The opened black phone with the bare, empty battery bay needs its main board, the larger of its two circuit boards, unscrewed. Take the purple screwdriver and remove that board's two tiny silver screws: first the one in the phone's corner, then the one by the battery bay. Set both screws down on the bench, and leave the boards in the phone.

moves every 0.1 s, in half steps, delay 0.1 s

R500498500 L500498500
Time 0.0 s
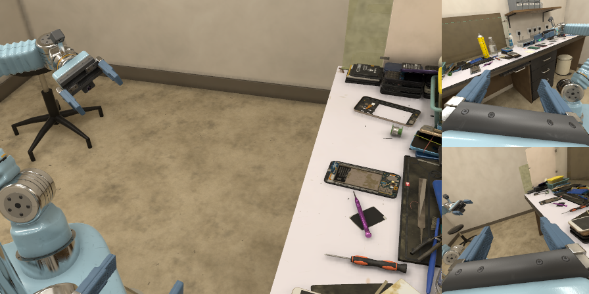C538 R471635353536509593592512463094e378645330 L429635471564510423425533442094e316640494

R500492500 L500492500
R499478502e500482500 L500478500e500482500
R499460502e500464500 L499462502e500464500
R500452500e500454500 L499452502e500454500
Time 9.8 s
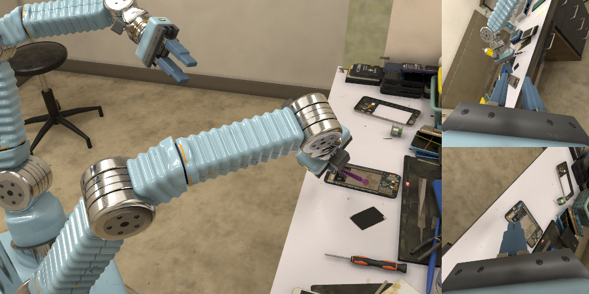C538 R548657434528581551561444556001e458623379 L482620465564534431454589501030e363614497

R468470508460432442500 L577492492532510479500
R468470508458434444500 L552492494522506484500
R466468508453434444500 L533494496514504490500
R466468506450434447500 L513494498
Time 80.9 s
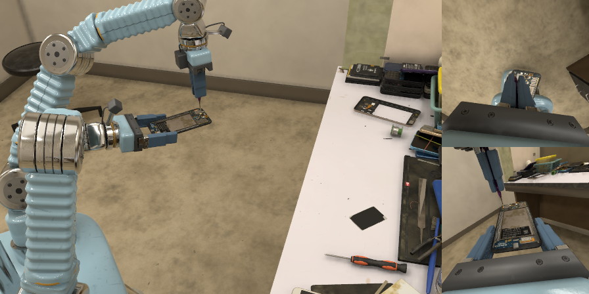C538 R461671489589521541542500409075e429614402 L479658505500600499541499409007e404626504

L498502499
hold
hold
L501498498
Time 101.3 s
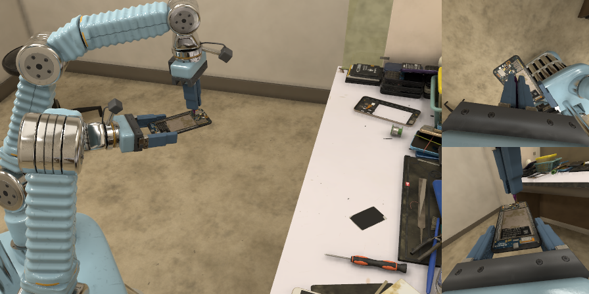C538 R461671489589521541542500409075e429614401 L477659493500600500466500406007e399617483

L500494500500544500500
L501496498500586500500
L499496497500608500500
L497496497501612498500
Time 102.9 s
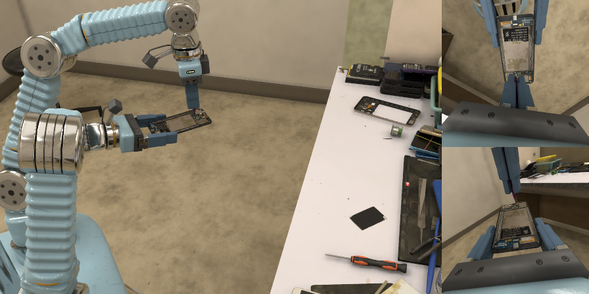C538 R461671489589521541542500409075e429614402 L476659494500600500492500600007e399619493

L500498500500614500500
L499498497500614500500
L499498497501614498500
L499496497501612498500
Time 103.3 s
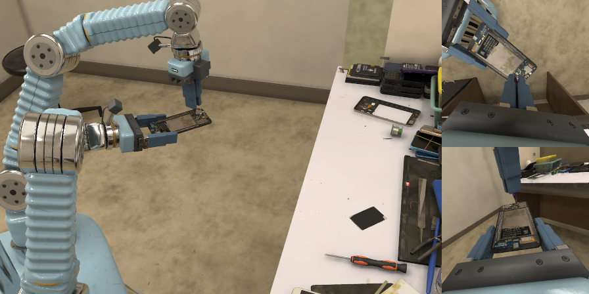C538 R461671489589521541542500409075e429614402 L476659494500600500567500574007e399620495

L500496500500614500500
L501498498500614500500
L501498498500614500500
L499496497501614498500
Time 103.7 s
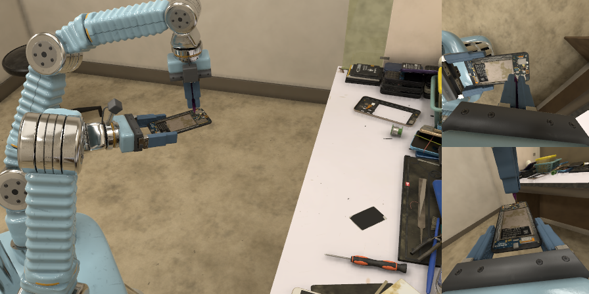C538 R461671489589521541542500409075e429614402 L476659494500600500600500504007e400621498

L501496498500614500500
L499496497500612500500
L499498497500614500500
L499498497501608498500
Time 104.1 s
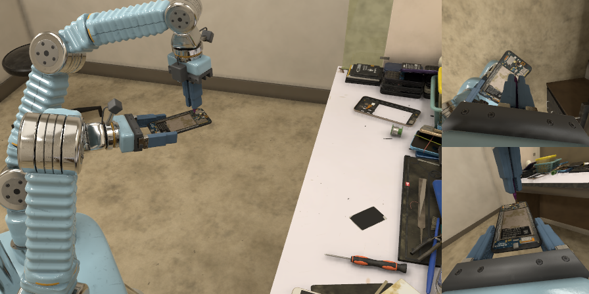C538 R461671489589521541542500409075e429614402 L477659494500600500572500431007e400623500

L501498498500568500500
L499496497500528500500
hold
hold
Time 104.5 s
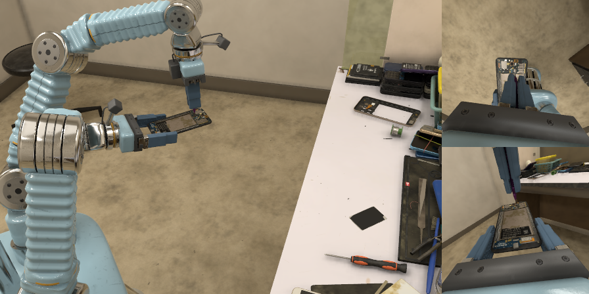C538 R461671489589521541542500409075e429614402 L477659494500600500528500404007e401624502

hold
L500500500
L500502500
hold
L499498497
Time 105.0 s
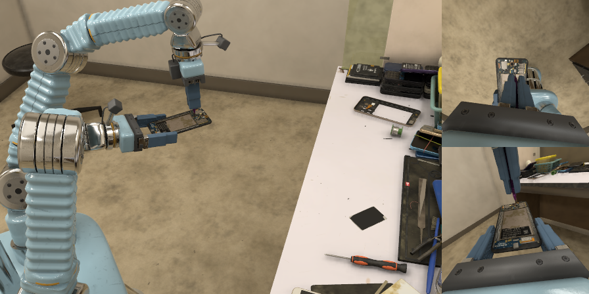C538 R461671489589521541542500409075e429614402 L477659494500600500528500404007e401624502

hold
hold
L498498499500476500500
L498498499500434500500
L498498499500400500500
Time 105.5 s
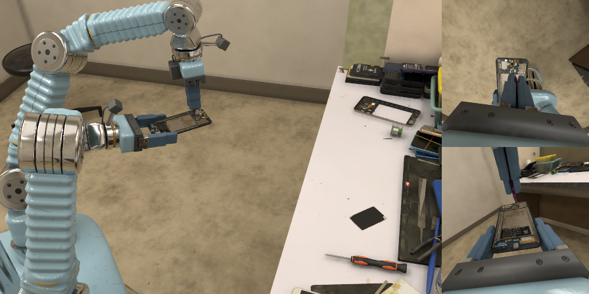C538 R461671489589521541542500409075e429614402 L477659494500600500534500406007e400623502

L498498499500388500500
L499498497502386501500
L499498497502386501500
L499498497500386500500
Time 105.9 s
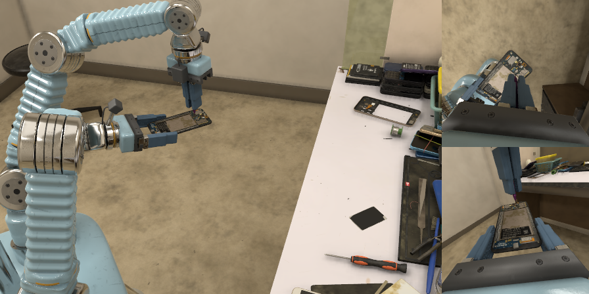C538 R461671489589521541542500409075e429614401 L477659494500600500589500454007e400622499

L498498499500388500500
L498498499500388500500
L498498499500386500500
L499498497500386500500
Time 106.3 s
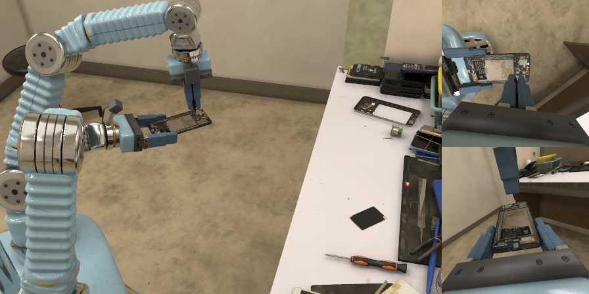C538 R461671489589521541542500409075e429614401 L476659494500600500595500532007e399621497

L499498497500386500500
L499498497500386500500
L496498499501386498500
L497496497501386498500
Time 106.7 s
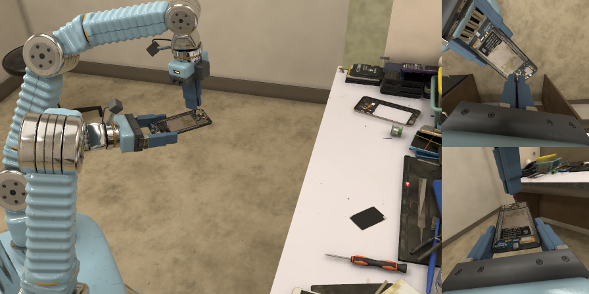C538 R461671489589521541542500409075e429614401 L476659494500600500542500591007e399620494

L499496497500386500500
L501498498500386500500
L501500498500386500500
L499498497500386500500
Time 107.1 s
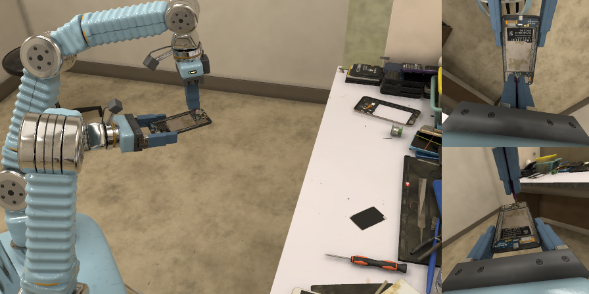C538 R461671489589521541542500409075e429614402 L476659494500600500464500593007e398619492

L499498497500386500500
L499498497500388500500
L500498500500388500500
L500498500500386500500
